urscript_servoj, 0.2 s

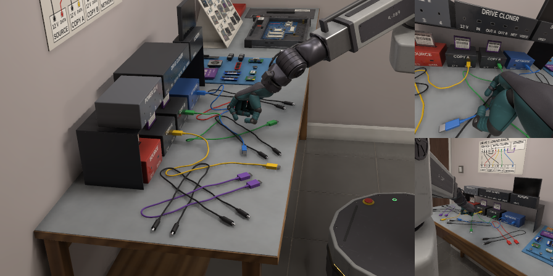R joints -50 73 60 -35 -41 96, 506 469 60, 9 44 -89, 96 -27 -4, 9, tips 17 28 104, 17 68 105, 6 36 86, -9 32 79, -18 32 70. Torso joints 697. Base. Camera -34 1851 777, 38 -80 -46, -91 -41 -4
servoj([-0.8785, 1.2720, 0.060, -0.6086, -0.7219, 1.6729])
rq_move(230)
set_thumb([0.017, 0.028, 0.104])
set_index([0.017, 0.068, 0.105])
set_middle([0.006, 0.036, 0.086])
set_ring([-0.009, 0.032, 0.079])
set_little([-0.018, 0.032, 0.070])
set_torso([0.697])
set_base([0.000, 0.000, 0.0000])

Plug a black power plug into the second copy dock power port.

servoj([-0.8593, 1.2596, 0.045, -0.4635, -0.6153, 1.4233])
rq_move(229)
set_index([0.017, 0.068, 0.106])
set_middle([0.006, 0.036, 0.087])
set_ring([-0.009, 0.032, 0.078])
set_little([-0.017, 0.032, 0.070])
